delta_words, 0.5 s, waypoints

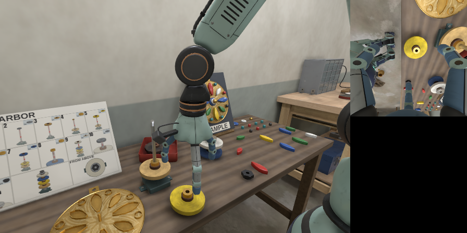R 37 266 377, 0 100 7, -8 -7 99, 133, tips 0 -75 147, 65 38 147, -64 38 147. Base. Camera 440, 0 33 94, 100 1 0

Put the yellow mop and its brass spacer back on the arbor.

R left 1 down 153 away 2 tipaway 0 open 1t500500500i500500500m500500500 B500500500
